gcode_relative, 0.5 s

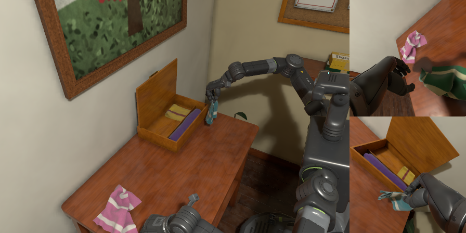R 600 -219 183, 0 -1 -100, 99 10 0, 0, tips 14 36 125, 19 51 126, 5 50 126, -13 47 122, -28 49 109. L 492 529 106, 0 0 -100, -100 0 0, 33, tips 15 -22 125, 21 -71 125, 4 -71 125, -13 -71 122, -28 -73 109. Camera 237 894 982, 37 -69 -62, -88 -47 0

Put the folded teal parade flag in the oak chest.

T1 G91 G1 X39.0 Y0.0 Z-9.5 A0.6 B-0.9 C0.0 S0.0
T2 G91 G1 X0.0 Y0.0 Z0.0 A0.0 B0.0 C0.0 S33.6
